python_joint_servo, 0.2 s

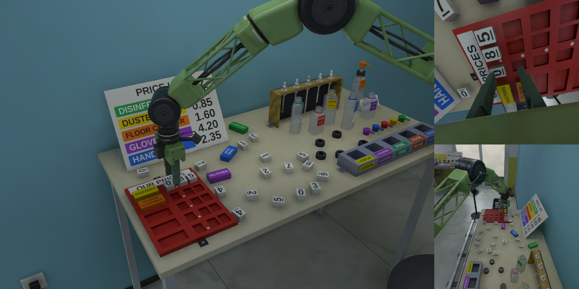R joints -8 58 71 0 50 -30, 1047 132 879, 0 0 -100, -61 79 0, 43. Torso joints 675. Base. Camera 787 985 1540, 12 -84 -52, -99 -13 -2
arm.servo_j([-0.132, 1.018, 1.245, 0.003, 0.876, -0.525])
arm.gripper.move(0.043)
torso.move(0.675)
base.move(0.000, 0.000, 0.000)

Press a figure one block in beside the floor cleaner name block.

arm.servo_j([-0.090, 0.972, 1.362, 0.004, 0.803, -0.576])
